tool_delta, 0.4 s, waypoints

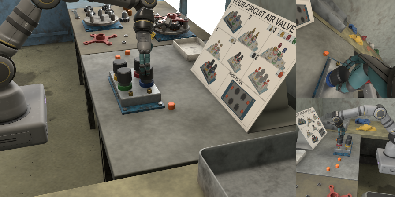R -16 463 1026, 1 100 -1, -14 -1 -99, 47, tips 7 9 104, 22 68 106, 7 69 106. Base. Camera 562, -1 49 87, 100 2 0

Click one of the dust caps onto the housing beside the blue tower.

R500500496500500499508t505497501i499505500m499504499
